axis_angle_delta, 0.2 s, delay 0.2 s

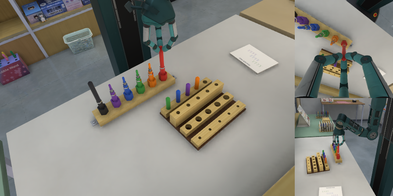R 327 -101 171, 1 0 -100, 5 100 0, 10, tips 0 -13 152, 11 6 152, -12 7 151. Camera 746 -411 546, -56 31 -77, 59 80 -11

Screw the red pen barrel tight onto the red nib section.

position: 0.0 0.1 0.0; rotation: 0.02 0.03 1.00 13.1; gripper: 1.6; thumb: 0.0 -0.3 0.0; index: 0.2 0.1 0.0; middle: -0.2 0.1 0.0
